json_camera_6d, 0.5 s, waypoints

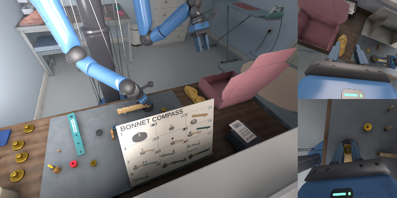R -3 13 819, 43 31 85, 57 64 -52, 25. L 288 -270 713, 29 92 26, -85 37 -38, 45. Base. Camera 689, 4 -66 -75
{"right": {"position": [-0.003, 0.013, 0.819], "rotation": [0.703, -0.704, -0.098, 0.567, 0.639, -0.520], "gripper": 0.025}, "left": {"position": [0.288, -0.270, 0.713], "rotation": [0.446, 0.109, -0.888, -0.847, 0.372, -0.380], "gripper": 0.045}, "base": [0.000, 0.000, 0.000]}

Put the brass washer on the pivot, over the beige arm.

{"right": {"position": [-0.003, 0.015, 0.822], "rotation": [0.703, -0.704, -0.098, 0.567, 0.639, -0.521], "gripper": 0.019}, "left": {"position": [0.288, -0.270, 0.713], "rotation": [0.446, 0.109, -0.888, -0.847, 0.372, -0.380], "gripper": 0.045}, "base": [0.000, 0.000, 0.000]}
